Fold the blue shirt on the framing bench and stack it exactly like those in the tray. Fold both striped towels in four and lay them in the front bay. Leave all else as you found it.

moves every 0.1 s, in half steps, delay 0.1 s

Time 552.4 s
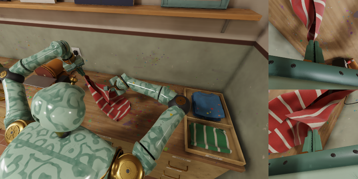C544 R458643399453572552452430554002e544604331 L410624415521595523412529463002e338598374

R509470464492526497500 L538460513497478488500
R509470464492526497500 L537460511498478490500
R509470464494526496500 L537460511498478490500
R509470464494526496500 L536460513498478490500
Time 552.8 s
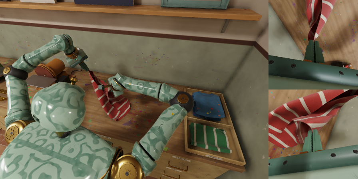C544 R460637391465575556462434565002e543595328 L418616419525594525421534449002e345593375

R509470464494526496500 L536460513498480490500
R509470464492526497500 L538460513497480488500
R503470466492524497500 L541460511498478486500e533472495
R499470470492524497500 L543460510498476484500
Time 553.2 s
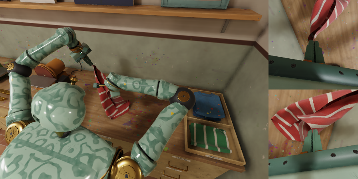C544 R462630384478578559474437573002e540587324 L426608422528592527432538437002e353587376

R497468471490524497500 L544460508497476482500
R497468471491524499500 L544462508496478480500
R497468471491524499500 L545460510496478480500
R497468471493524499500 L547460509496478480500
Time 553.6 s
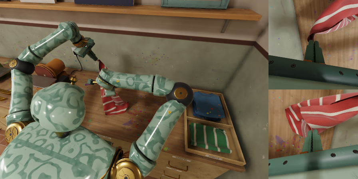C544 R461624378489582557486442581002e535579322 L435600424534589529449544426002e360583375

R497468471493524499500 L547460509496478480500
R497468471493524499500 L545460510497478482500
R495468472491524499500 L545458510497476482500
R497468471491524499500 L546460507497476482500
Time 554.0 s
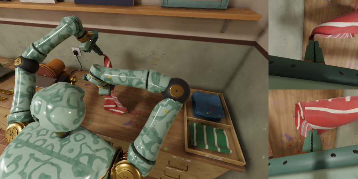C544 R461618372499585553500447585002e529572320 L444592426541585533467547418002e368580374

R497472477493522499500 L547466504496480480500
R498478484496518500500 L548474500496486480500
R497484486494516502500 L547478498496488480500
R498482486494516502500 L548478495496488480500
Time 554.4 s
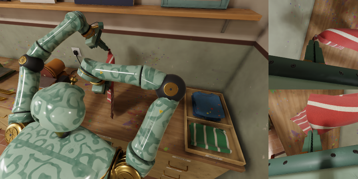C544 R460612368507587549512451586002e524567317 L453586427546581536484548414002e375577373

R498482486496516500500 L550476495496486480500
R497482486496514500500 L546478496497486482500
R498488490498510501500e492496501 L529484497
L510494498500498496500
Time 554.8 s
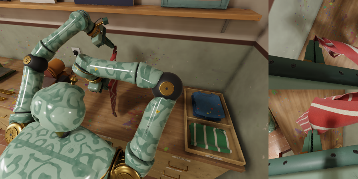C544 R460609364512589544523454586002e521564316 L464581427554575539500546411002e381577373

hold
hold
L499498498
hold
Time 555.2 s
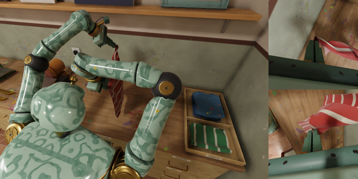C544 R460608364512589544525454585002e521564316 L465581427555573539502546411002e382576372

hold
hold
hold
hold
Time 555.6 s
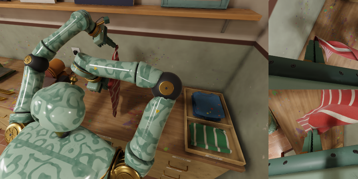C544 R460608364512589544525454585002e521564316 L465581427555573539502546411002e382576372

hold
hold
hold
hold
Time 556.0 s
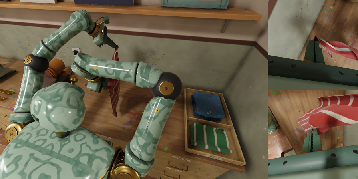C544 R460608364512589544525454585002e521564316 L465581427555573539502546411002e382576372

hold
hold
hold
hold
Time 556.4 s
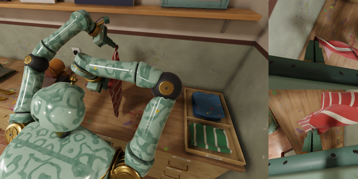C544 R460608364512589544525454585002e521564316 L465581427555573539502546411002e382576372

hold
hold
hold
hold
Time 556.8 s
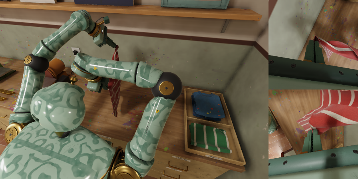C544 R460608364512589544525454585002e521564316 L465581427555573539502546411002e382576372

hold
hold
hold
hold
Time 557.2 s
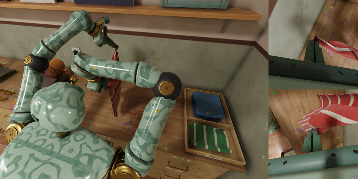C544 R460608364512589544525454585002e521564316 L465581427555573539502546411002e382576372

hold
hold
hold
hold
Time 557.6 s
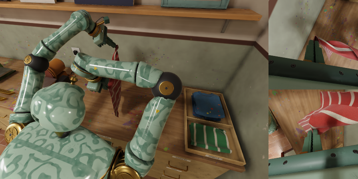C544 R460608364512589544525454585002e521564316 L465581427555573539502546411002e382576372

hold
hold
hold
hold
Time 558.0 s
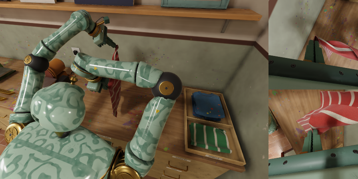C544 R460608364512589544525454585002e521564316 L465581427555573539502546411002e382576372

hold
hold
hold
hold
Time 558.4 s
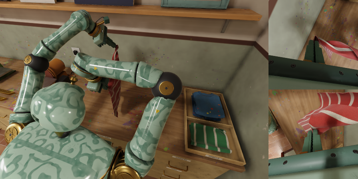C544 R460608364512589544525454585002e521564316 L465581427555573539502546411002e382576372

hold
hold
hold
hold
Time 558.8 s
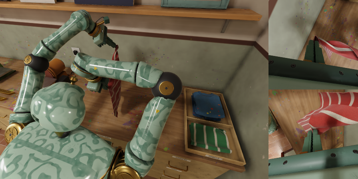C544 R460608364512589544525454585002e521564316 L465581427555573539502546411002e382576372

hold
hold
hold
hold
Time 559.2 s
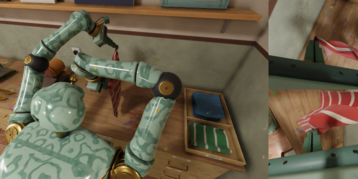C544 R460608364512589544525454585002e521564316 L465581427555573539502546411002e382576372

R480512504499500503500 L482512508e477502503
R461526510500500506500 L461528516497500499500
R448532515501500508500 L447536519496500500500
R449532512502500510500 L449536519496502502500
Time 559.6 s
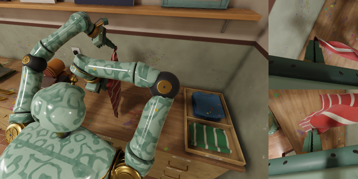C544 R458610365511589544525455586002e518565319 L464582427555573539502546411002e377577373

R453530511504500509500 L453534517
R454532510504500509500 L455534516498502501500
R456532509502500510500 L455536516496500500500
R461534510501500508500 L457540516496502502500
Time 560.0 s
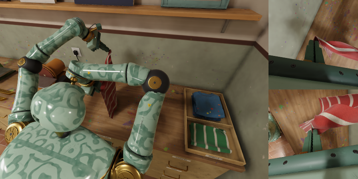C544 R446617368506589546528455584002e513568326 L452591432556575537500544410002e367582376

R464536508501500508500 L460540514496502502500
R466536507501500508500 L462540513496502502500e465522504
R464534508501500508500 L460540514e467518503
R464534508500500506500 L460540514496502502500
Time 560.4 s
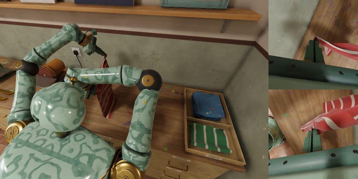C544 R438625370500588547531456584002e509572331 L444599435556576534499542409002e360588378

R465534510500500506500 L460540514
R467536509501498508500 L460540514496502502500
R466536507501500508500 L462542513
R464534508501500508500 L460540514496502502500
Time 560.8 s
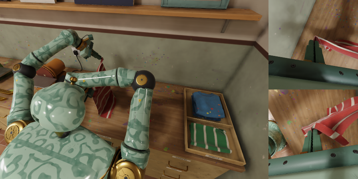C544 R432631372497588547533457584002e504577336 L436607438556577532497540408002e353593379

R461532510500500506500 L457540516496502500500
R459532510500500506500 L453540517495502498500
R455532512501500508500 L452540515495502498500
R454532510501498508500 L452540515496502500500
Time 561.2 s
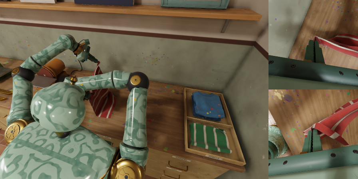C544 R423639375492588547535458584002e498581341 L426617442556578528496537407002e347599379

R456532509501498508500 L452540515496502500500
R457532511500500506500 L450540516496502500500e474522495
R455532512500500506500 L450540516496502500500e478520494
R459530510500500506500 L454536515496502500500e480518493
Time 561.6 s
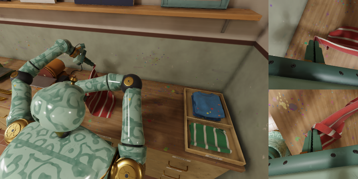C544 R414646378487587548536459584002e492587345 L416626445557578525494534406002e341605378

R474518504502500506500 L471524510
R490506502
hold
hold
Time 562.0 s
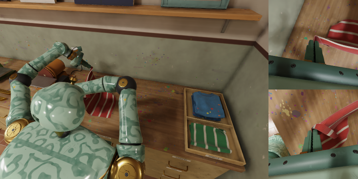C544 R408651379485586548538460583002e487590346 L410631447557579522493532405002e339607378

hold
hold
R501498497
hold
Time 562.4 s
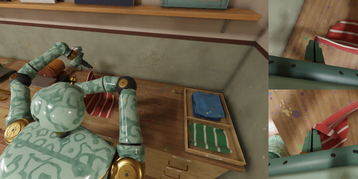C544 R408651380485586548538460583002e487591346 L410631447557579522493532405002e339607378

hold
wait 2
R516498496 L525494492
R531496492 L548488485501498502500
R541494490499500503500 L563484480503498503500
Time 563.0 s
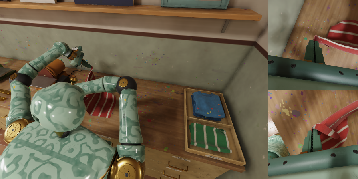C544 R409651379485586549538460583002e488590346 L411631447557579522493532405002e339607378

R540494488 L563484479503500503500
R539496488501500502500 L559484480503500503500
R537496489 L557484481
R539496488501500502500 L561484479502498504500
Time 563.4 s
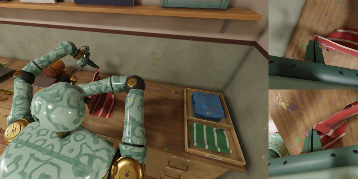C544 R417650377483586549538460583002e497589346 L424628443555580525493534406002e345604380

R539494488 L561484479503498503500e540472507
R539494488 L561484481503498503500
R539496488499500503500 L560486482503500503500
R537504489 L558496483
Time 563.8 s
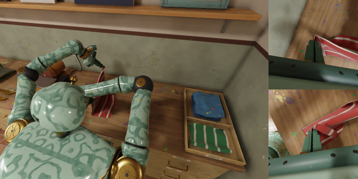C544 R425649375482585549538460583002e506588344 L437625439553580527493535407002e353599381

R536508492 L558508483503498503500
R533510491498500501500 L558514483
R535510490496500502500 L558512483
R537512489497500503500 L558512483501500502500
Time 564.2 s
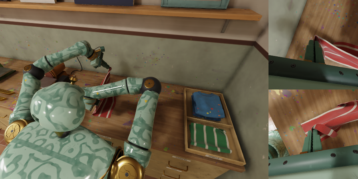C544 R433650373481585549539461583002e514589343 L449625436551581529493537407002e361597383

R535512490 L558514483503500503500e546488503
R535512490498500501500 L558512483503498503500
R535510490498498501500 L556510483503498503500
R535510490497498503500 L556512483
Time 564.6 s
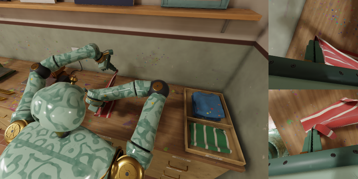C544 R440653372480586548539463584002e522592341 L461628433550581530493538408002e371595384

R535512490 L559514485503500503500
R535512490 L559514485
R533512491498500501500 L558514483503498501500
R531512492496500502500 L552518485503498501500
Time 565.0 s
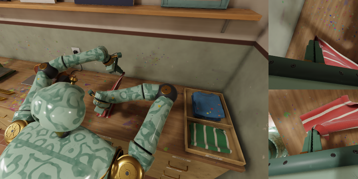C544 R448655370478586546539464585002e530594338 L473631430548582531492540408002e381595384

R531512492496498502500 L549524487
R531514492496498502500 L547528487503500501500e545504494
R529514492 L546530485
R529514492498500501500 L547528487503500501500
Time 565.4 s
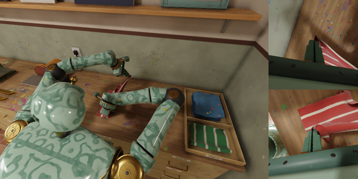C544 R454658368476586544539466586002e537598334 L484636427547582533492541409002e391597383

R529512492496498502500 L547532487
R532512493 L547530487501500502500
R532514493 L547530487
R529514492497500499500 L547528487503498501500
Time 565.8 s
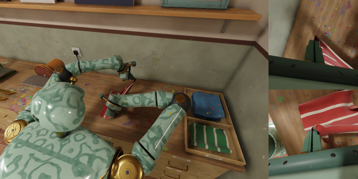C544 R461661367475587542538468587002e544601330 L494643425546582533492541409002e401600382

R527512493 L542526487
R517508495498500501500 L527516491
hold
hold
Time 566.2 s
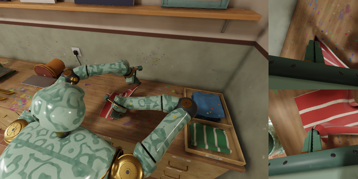C544 R466664366475588542538469587002e549603326 L502648423545582535492542410002e409603379

hold
hold
hold
hold
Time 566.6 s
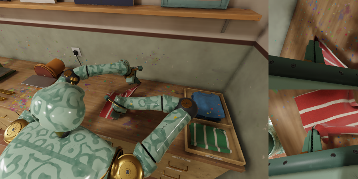C544 R466664366475588541538470587002e549603326 L502648423545582534492542410002e409603379

hold
hold
hold
R501514497 L504522498
R504530498 L508544499499500498500
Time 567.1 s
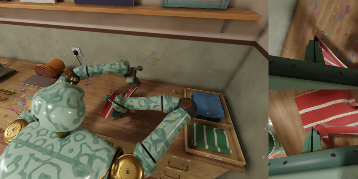C544 R466664366475588541538469587002e549603326 L502648423545582535492542410002e409603379

R506540498 L513558499e508528503
R506540498 L511556500500500496500e509524505
R505538496 L510554498500500496500e506526504
R503538497 L507552497e506528504
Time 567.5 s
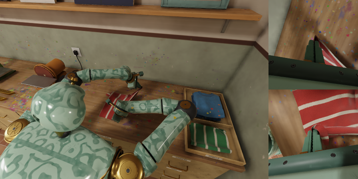C544 R468672366475588541538470587002e549608327 L504660422547582534493542409002e411608380

R497530499 L506546498499500498500e505524502
R490524502 L502536499
R484518502 L500530500
R486516502 L500528500
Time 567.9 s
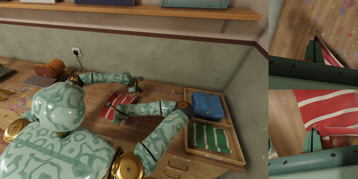C544 R467678366475588541538469587002e549612329 L505669422548581534493542409002e411613381

R492510501 L500518500
hold
hold
hold
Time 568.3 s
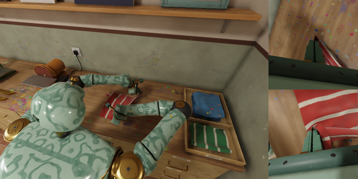C544 R465680367475588542538469587002e547613331 L505673422547581533493542409002e412615381

hold
hold
hold
hold
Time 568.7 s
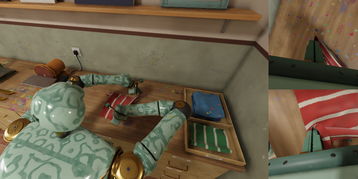C544 R465680367475588542538469587002e547613331 L505673422547581533493542409002e412615381

R497500497498498501510
R496502495498498501507
R497502493500500500504
R496502491
